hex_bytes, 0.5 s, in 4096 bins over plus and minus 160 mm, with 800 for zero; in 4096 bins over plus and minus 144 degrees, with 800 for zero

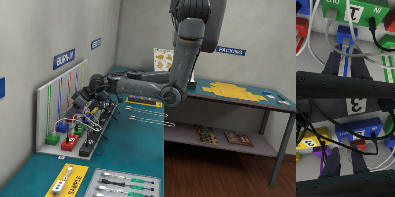R -220 523 1403, -57 82 2, -4 0 -100, 27. L -298 519 1240, -56 83 3, -5 0 -100, 27. Base. Camera 605, 4 30 95, 99 -14 0

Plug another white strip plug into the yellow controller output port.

8D66E33D37F16C16CFB739F36E93467CB6CF8FEB75800800800
